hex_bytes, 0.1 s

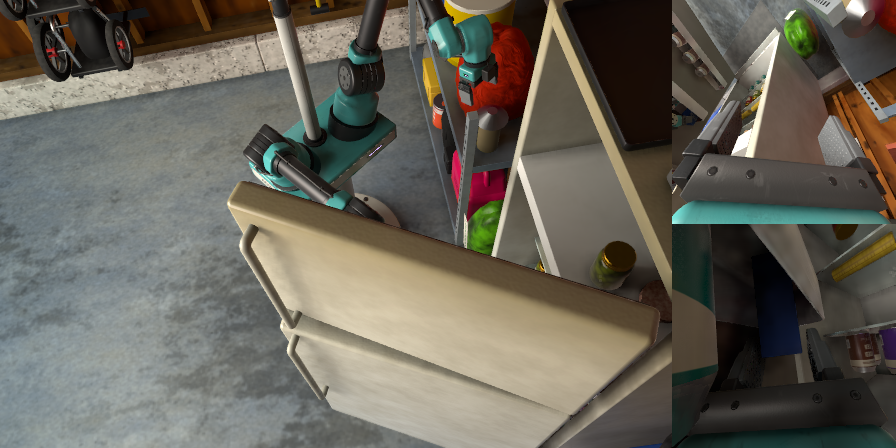R 228 1636 424, 56 69 -46, 63 1 78, 52. L 239 1305 1145, 12 98 -13, 72 0 69, 94. Camera 1742, -11 87 49, 99 13 0

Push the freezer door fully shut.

7F680C6FC7F881980D732800800800800800800011
